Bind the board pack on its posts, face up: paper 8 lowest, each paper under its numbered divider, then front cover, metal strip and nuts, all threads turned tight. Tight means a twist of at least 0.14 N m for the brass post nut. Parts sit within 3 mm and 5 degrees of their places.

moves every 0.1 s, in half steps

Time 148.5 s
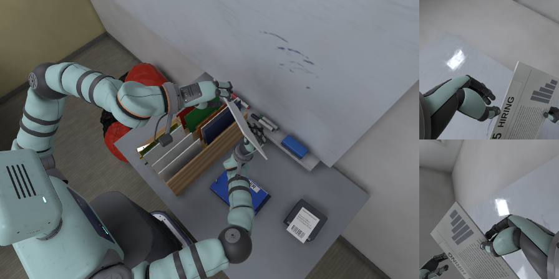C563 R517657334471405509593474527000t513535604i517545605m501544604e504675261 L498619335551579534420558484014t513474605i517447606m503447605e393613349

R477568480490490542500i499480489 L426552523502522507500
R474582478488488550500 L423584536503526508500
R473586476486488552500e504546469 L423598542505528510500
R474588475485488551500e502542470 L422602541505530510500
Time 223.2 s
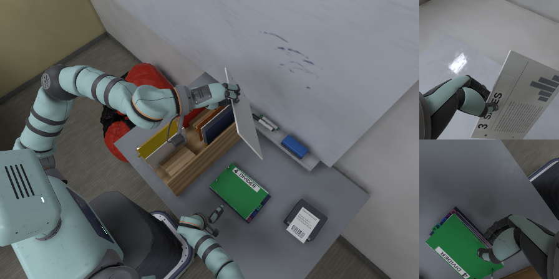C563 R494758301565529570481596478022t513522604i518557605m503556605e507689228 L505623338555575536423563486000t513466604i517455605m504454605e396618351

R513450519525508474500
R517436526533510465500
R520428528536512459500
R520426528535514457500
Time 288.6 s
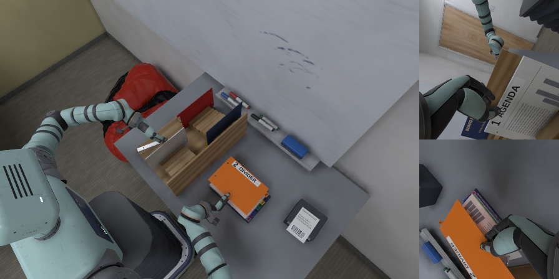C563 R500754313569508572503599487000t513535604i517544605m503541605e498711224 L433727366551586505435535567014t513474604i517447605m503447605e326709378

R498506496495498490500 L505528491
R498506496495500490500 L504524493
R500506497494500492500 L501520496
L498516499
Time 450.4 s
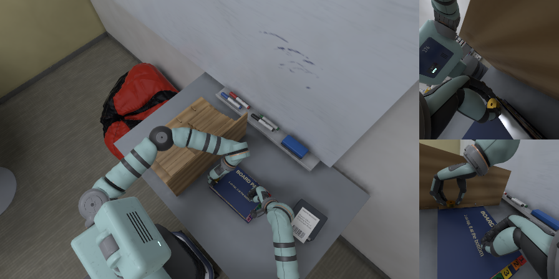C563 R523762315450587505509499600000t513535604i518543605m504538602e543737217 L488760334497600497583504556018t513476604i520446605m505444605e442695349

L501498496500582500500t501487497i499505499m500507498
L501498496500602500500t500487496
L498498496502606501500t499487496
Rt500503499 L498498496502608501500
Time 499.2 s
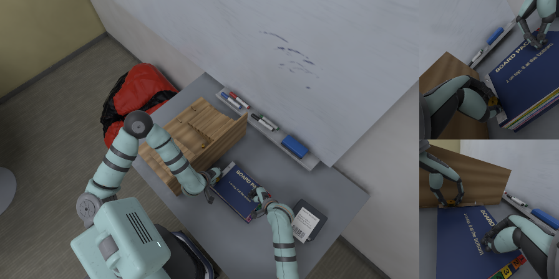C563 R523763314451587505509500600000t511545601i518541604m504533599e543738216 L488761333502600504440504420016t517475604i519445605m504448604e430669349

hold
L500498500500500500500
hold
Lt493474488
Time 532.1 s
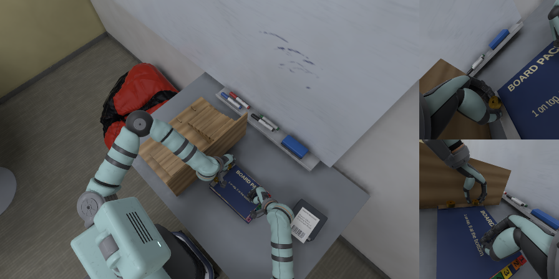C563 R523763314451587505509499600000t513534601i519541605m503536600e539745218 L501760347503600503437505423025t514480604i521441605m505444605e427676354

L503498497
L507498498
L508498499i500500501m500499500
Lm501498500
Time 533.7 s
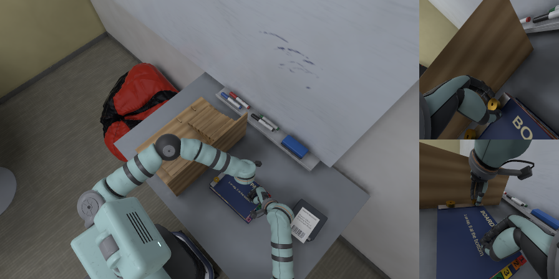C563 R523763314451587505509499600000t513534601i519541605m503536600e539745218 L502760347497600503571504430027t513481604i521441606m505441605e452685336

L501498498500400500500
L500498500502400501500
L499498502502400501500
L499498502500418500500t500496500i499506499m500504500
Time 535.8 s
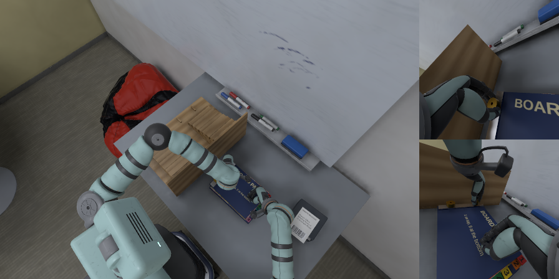C563 R523763314451587505509499600000t513534602i519541605m503537600e539745218 L502760347500600504508504400018t514476604i519446605m506445605e444678342

L497498500500602500500e435490552
L497498500500600500500
L497498500500580500500t499493498i500503499m500503499
L499498502500540500500t500499500i500501500m500501500
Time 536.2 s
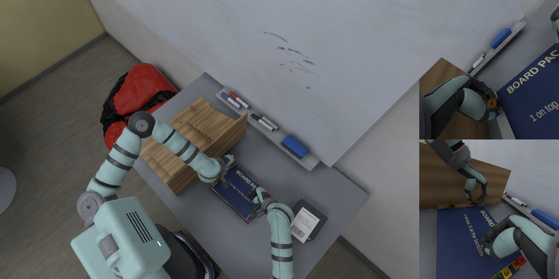C563 R523763314451587505509499600000t513534602i519541605m504536600e539745218 L502760347503600504440505420018t514476604i520445605m506444605e429676353

Lt500501500i500499500m500499500
Lt500502500
L500498500t500502500i500498500m500498500
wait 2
Rt500501500 Lt499501500i500499500
Li500499500m500499500
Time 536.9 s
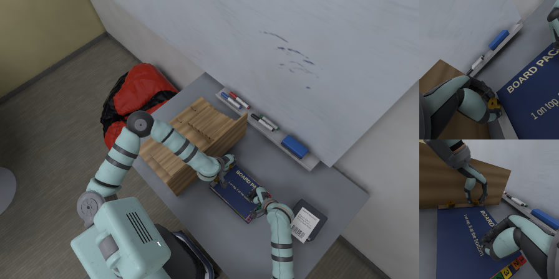C563 R523763314451587505509499600000t513534602i519541605m503536600e539745218 L502760347503600503437505423024t514479604i520443605m506442605e428676354

Lt499501500i500499500
L500498500500482500500i500499500
L501498498500440500500t500501500
L503498497499410502500
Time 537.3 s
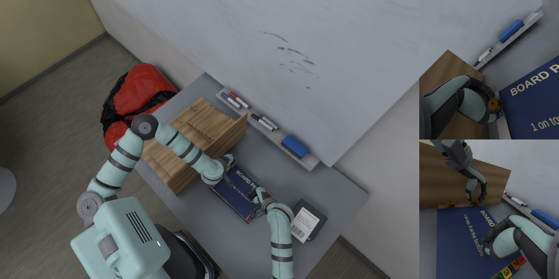C563 R523763314451587505509500600000t513534602i519541605m503536600e539745218 L502760347502600503462504407026t513480604i520441605m506441605e433676351

L503498497502400501500
L501498498502398501500
L501498498502396501500
L501498498500396500500
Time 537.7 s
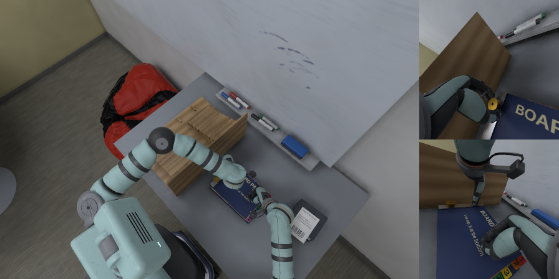C563 R523763314451587505509499600000t513534602i519541605m503536600e539745218 L502760347498600504539504408026t513480604i520441605m506441605e447680340

L501498498500400500500
L500498500502400501500
L499498502502400501500
L500498500500400500500
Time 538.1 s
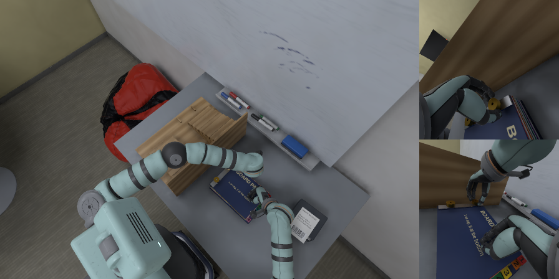C563 R523763314451587505509499600000t513534602i519541605m503536600e539745218 L502760347496600502588505454026t513480604i520441605m506441605e456690331

L499498502500400500500
L499498502501420498500t500496500i500504500m500505500
L500498500501460498500
Li500504500m500505500
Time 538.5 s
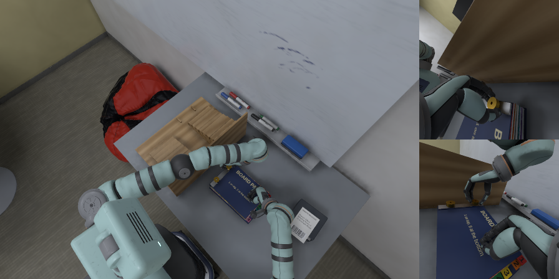C563 R523763314451587505509499600000t513534602i519541605m503536600e539745218 L502760347496600499599504509021t513477604i520443605m506443606e461703325

Lt500497501i500499500m500500499
Lt500497499i499502499m500503498
L496498499t500492498i499505499m499506498
Lt501488496i499508498m499509497
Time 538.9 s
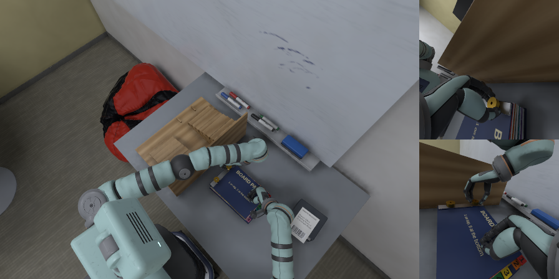C563 R523763314451587505509499600000t513534602i519541605m503536600e539745218 L502760347496600500600504509020t513476604i520444605m506443605e461703325

Lt500491497i499506498m499507498
L496498499500520500500t500494498i500504499m500505498
L497498497500560500500t500493498
L497498497500590500500t500494499e475440534
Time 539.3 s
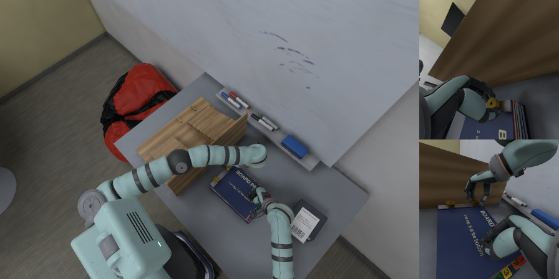C563 R523763314451587505509499600000t513534602i519541605m503536600e539745218 L502760347495600501597505478018t514476604i520446605m505444605e459697327

L497496497500600500500t500492498
L497496497500602500500t499490497
L497498497500602500500t499488497i499503499m500505499
L498498499500600500500t499487496i499504499
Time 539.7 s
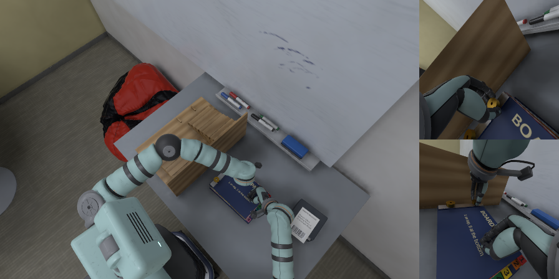C563 R523763314450587505509499600000t513534602i519541605m503536600e539745218 L502760347498600504554504416018t514476604i520446605m505445605e452684335

L497498500500600500500
L497498500499602502500e447476549
L497498500499602502500m500506498
L496498502500600500500
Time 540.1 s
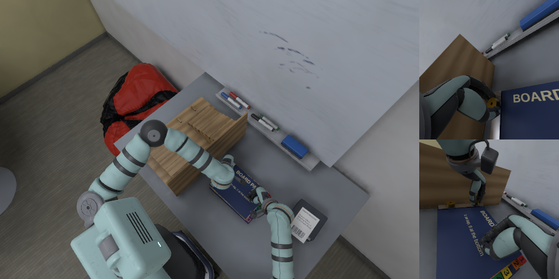C563 R523763314451587505509499600000t513534602i519541605m503536600e539745218 L502760347501600504479504402017t514475604i520446605m505444605e440677345

Rt500502500 L496498502500602500500
L497498503500582500500t499494499i500502500m500503499
L497498503500540500500t500499500i500501500m500501500
L499498502500510500500t500501500i500499500m500499500
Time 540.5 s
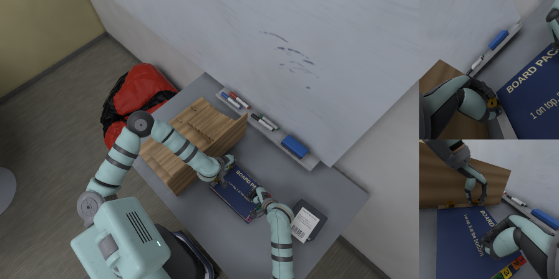C563 R523763314451587505509499600000t513534602i519541605m503536600e539745218 L502760347503600503437504423019t514476604i520445605m505444606e429676353

Lt500501500i500499500m500498500
Lt500502500i500498500m500498500
hold
Lm500499500
Lt499501500
Lt499502500i500499500
L500498500
Lt499501500
Lt499501500i500499500
hold
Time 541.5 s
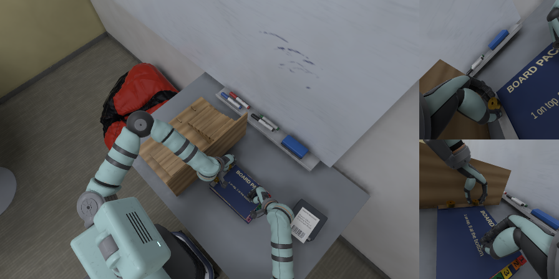C563 R523763314451587505509499600000t513534602i519541605m503536600e539745218 L502760347503600503437504423026t514480604i520442605m505441606e428676354

L500498500500480500500
L503498500500440500500
L504498498500410500500
L503498497502400501500
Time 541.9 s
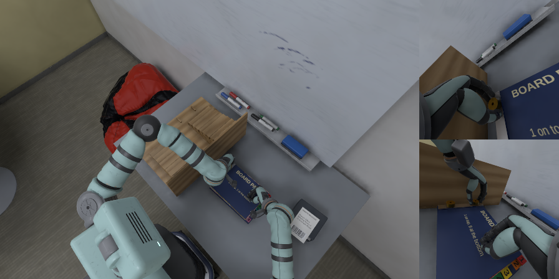C563 R523763314451587505509499600000t513534602i519541605m503536600e539745218 L502760347502600504472504404026t513480604i521441605m505441606e436677348

Rt499501499 L501498498502398501500
L501498498500398500500
L500498497500398500500
Rm498507506 L500498497502398501500
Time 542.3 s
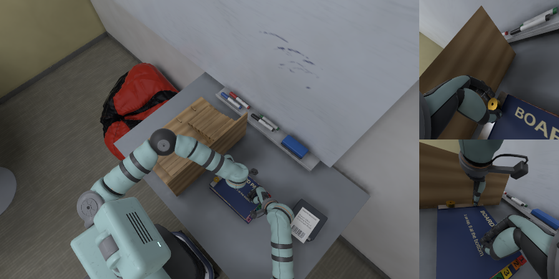C563 R523763314451587505509499600000t513534602i519541605m503536600e539745218 L502760347498600503548504412026t513480604i521441605m505441606e449682337

L500498500502398501500
L502498501500400500500
L499500502500400500500
L499498502500400500500
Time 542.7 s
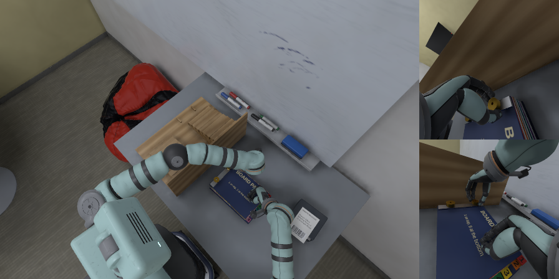C563 R523763314451587505509499600000t513534602i519541605m503536600e539745218 L502760347496600501596505472026t513480604i521441605m505441606e458694329

L500498500500420500500t500496500i499505500m500506499
L498498499501460498500
Lt500496500i500505500
Rt500501500 L496496499t499500500i500501499m500501499
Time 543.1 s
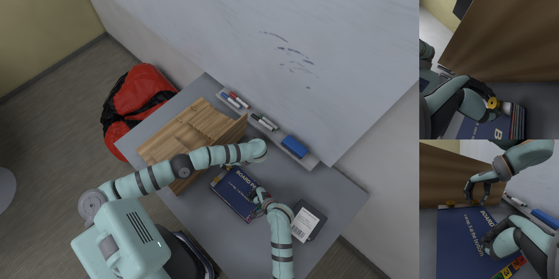C563 R523763314451587505509499600000t513534602i519541605m503536600e539745218 L502760347496600499600504509021t513477604i520444606m505443606e460703325

Lt500496499i499503499m500503499
Lt501490497i499506498m500506497
Lt501487496i499508498m500508497
Lt501489497
L496496499500520500500i499508498
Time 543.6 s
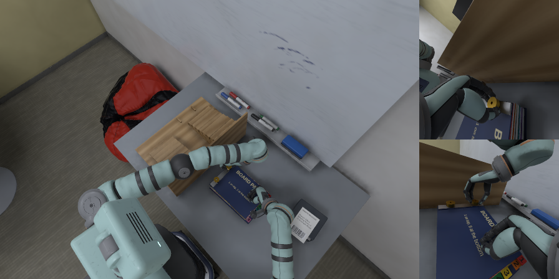C563 R523763314451587505509499600000t513534602i519541605m503536600e539745218 L502760347496600500600504506018t513475604i520445605m505444605e460703325

L496496499500560500500
L496498499500590500500t500491498i499506499e479442533
L497498497500600500500t500492498i499504499m500505499
L498496499500602500500t500489497i499505499
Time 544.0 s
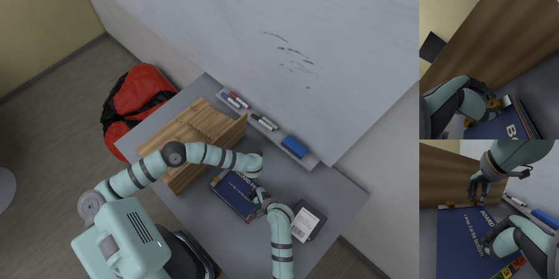C563 R523763314451587505509499600000t513534602i519541605m503536600e539745218 L502760347497600503582504443018t513477604i520446605m505445605e456690332

L498498499500602500500t500487496m500505498
L498498499500602500500i499506498
L498498499500600500500m500506498e456468541
L497498500500600500500
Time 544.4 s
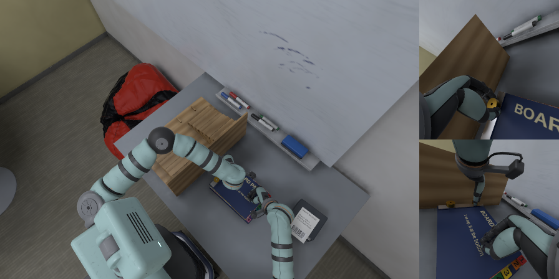C563 R523763314450587505509499600000t513534602i519541605m503536600e539745218 L502760347500600504517504402018t514476604i520447605m506445605e447680340

L497498500499600502500
L497498500500600503500
L497498500500600500500
L497498500500582500500t500493498i500503499m500503498
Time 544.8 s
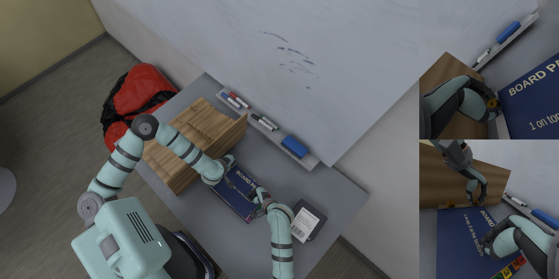C563 R523763314451587505509499600000t513534602i519541605m504536600e539745218 L502760347503600504445505417018t514476604i520446605m506445605e433675350

L496498502500542500500t500499500i500501500m500501500
L499498502t500501500i500499500m500499500
Lt499502500i499499500m500499500
Lt499502500i499498500m500498500
Lt499502500i500498500m500498500
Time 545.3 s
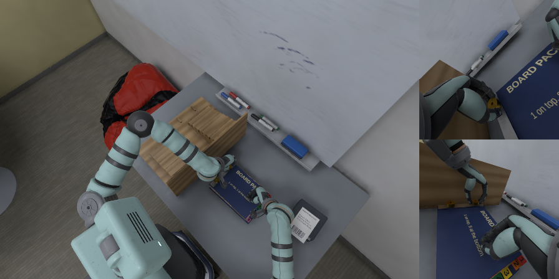C563 R523763314451587505509499600000t513534602i519541605m504536600e539745218 L502760347503600503436505423023t514479604i520443605m506443606e429675353

hold
Lm500498500
Li500499500
Rt499502499 Li500499500
Lt499501500i500499500
hold
Rt499501500 L501498498500480500500
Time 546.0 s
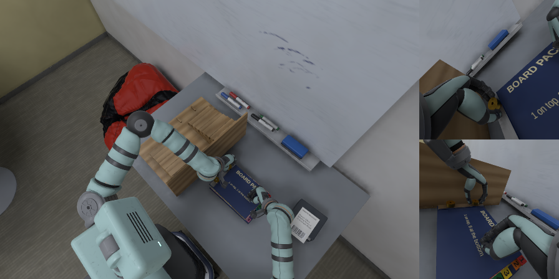C563 R523763314451587505509499600000t513534602i519541605m504536600e539745218 L502760347503600503436504423026t513480604i520441605m506440606e429676353

L501498498500440500500
L503498500500410500500
L503498500502400501500
L501498498502398501500
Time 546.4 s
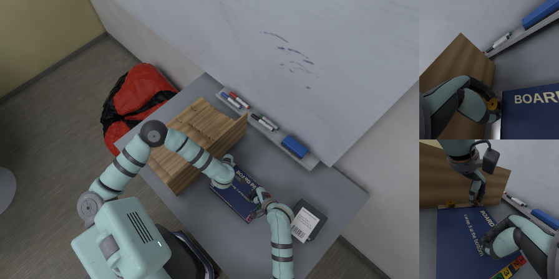C563 R523763314451587505509499600000t513534602i519541605m504536600e539745218 L502760347500600504500504400027t513480604i520441605m506440606e441677344

L500498497500396500500
L498498499500396500500
L500498500502400501500
L502498501502400501500
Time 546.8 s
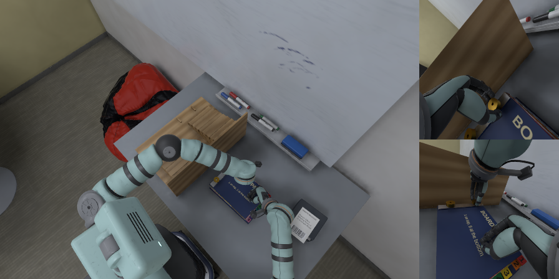C563 R523763314451587505509499600000t513534602i519541605m504536600e539745218 L502760347497600503571504430027t513480604i520441605m506440606e452684335

L500500500500400500500
L500498500500400500500
L499498502502400501500
L499498502501420498500t500496500i500505500m500506500
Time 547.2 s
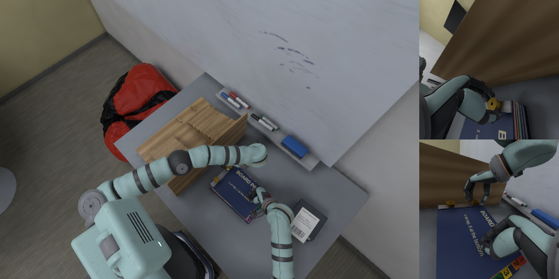C563 R523763314451587505509499600000t513534602i519541605m504536600e539745218 L502760347495600500600505498027t513480604i520441605m506441606e460698327

L498496499501460498500
Lt500496500i500505500
Lt500501500i500501500m500503499
Lt500497499i499503499m499504498
Rt500501499 Lt501491498i499506498m499507497
Lt501487497i499508498m499509497
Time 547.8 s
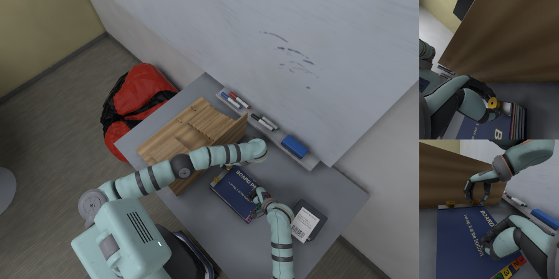C563 R523763314451587505509499600000t513534602i519541605m504536600e539745218 L502760347496600500599504509018t513476604i520445605m505444606e461702325

Lm500508497
L496498499500520500500t501488497i499508498m500509497
L496498499500560500500
L497498500500592500500m500508497e478442531
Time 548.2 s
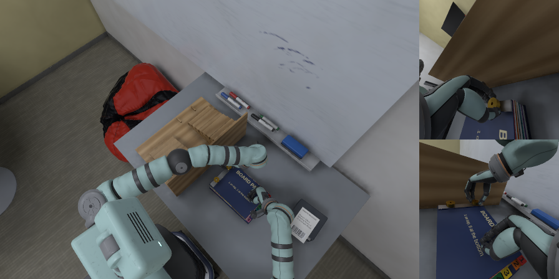C563 R523763314451587505509499600000t513534601i519541605m503536600e539745218 L502760347495600501598505478017t513476604i521447605m505446605e459697327

L498498499500602500500
L498498499500602500500
L498498499500600500500
L498498499500600500500
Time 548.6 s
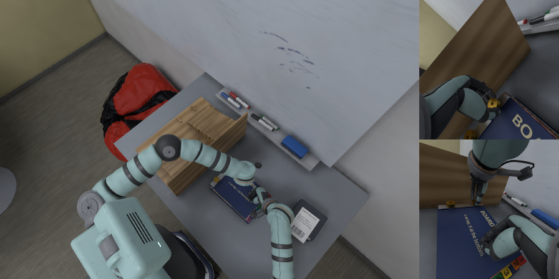C563 R523763314450587505509499600000t513534601i519541605m503536600e539745218 L502760347498600504554505416017t513476604i521447605m505446605e452684335

L498498499499600502500t500488497i499505499m500506498
L498498499499600502500t500489497
L497500500500602500500m500505498e440484554
L497498500500602500500t500490497
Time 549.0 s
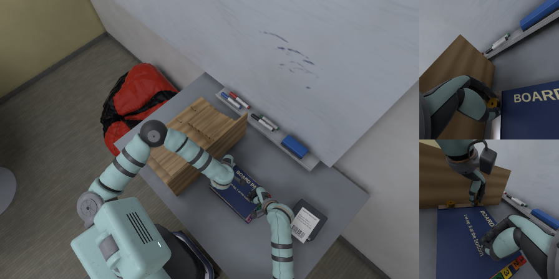C563 R523763314451587505509499600000t513534601i519541605m504536600e539745218 L502760347501600505478505403018t513476604i521446606m505446606e440677344

L499500502499600502500t500491497i499504498
L499500502499580502500t500495499i499503499m500503499
L497498500498540499500t500499500i500501500m500501500
L500498500t500501500i500499500m500499500
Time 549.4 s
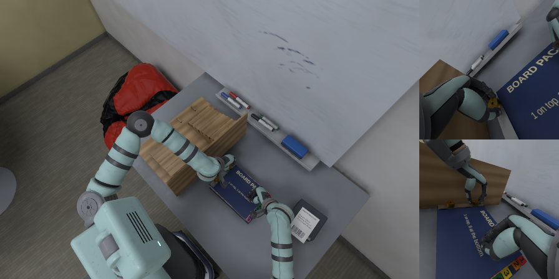C563 R523763314451587505509499600000t513534602i519541605m504536600e539745218 L502760347503600503436504423019t514477604i521445606m505445606e429676353

L500498500500500500500t499502500i500499500m500498500
Lt499502500i500498500m500498500
Lt500503500i500498500m500497500
Li500497500m500497500
Lt500501500i500496500
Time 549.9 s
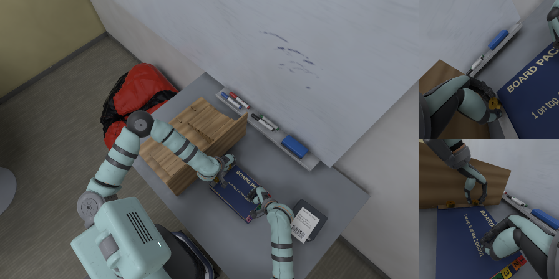C563 R523763314451587505509499600000t513534602i519541605m504536600e539745218 L502760347503600503436505423025t513480604i521443606m505442606e428676353

L501500498i499498500
Lm500500499
hold
Lt499500500
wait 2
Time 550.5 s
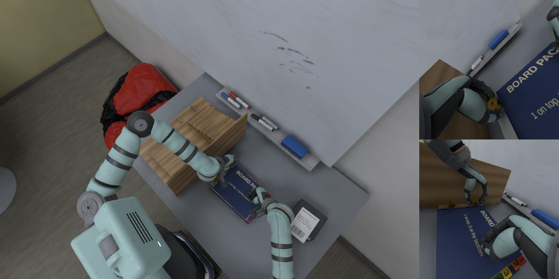C563 R523763314451587505509499600000t513534602i519541605m504536600e539745218 L502760347503600503437504423027t513481604i520440606m505441605e429676353

L501498498500456500500
Rt499502500 L501498498500414500500
L503496497502400501500
L501498498502398501500
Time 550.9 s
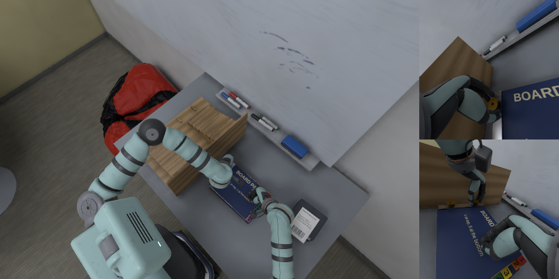C563 R523763314451587505509499600000t513534602i519541605m504536600e539745218 L502760347501600504492504400027t513481604i520440606m505441605e439677346

L501498498500398500500
L500498500500396500500
L500498500502398501500
L501500498502400501500
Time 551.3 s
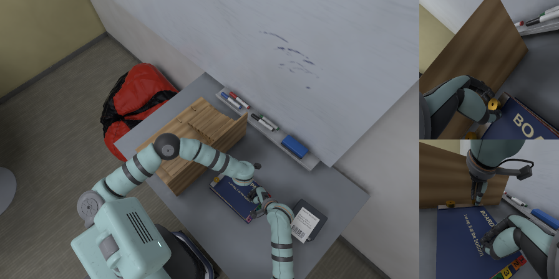C563 R523763314451587505509499600000t513534602i519541605m504536600e539745218 L502760347497600503566504425027t513481604i520441606m505441605e451683336

L500500497500400500500
L500498500500400500500
L499498502500400500500
L497498503500406500500t500497500i500504499m500502500
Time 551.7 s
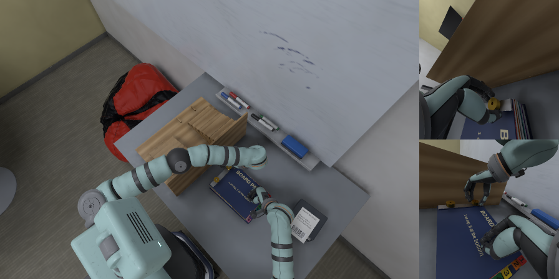C563 R523763314451587505509499600000t513534602i519541605m504536600e539745218 L502760347495600500600505492027t513481604i520441606m505441605e459696328

L499498502501442498500t500495500i500506499m500504500
L500496497501482498500i500506500m500504500
Lt500498500i500499500m500499500
L496498499t500497499i500501499m500501499
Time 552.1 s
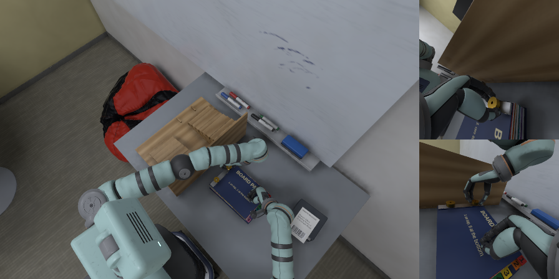C563 R523763314451587505509499600000t513534602i519541605m504536600e539745218 L502760347496600499600504509021t513477604i520443606m505442605e461703325

Lt501492497i499504498m500504498
Rt500501499 Lt501488496i499507498m500507498
Lt501491498i499506499m500505499
L494496498500506500500t501494499i499505499
L494496498500542500500
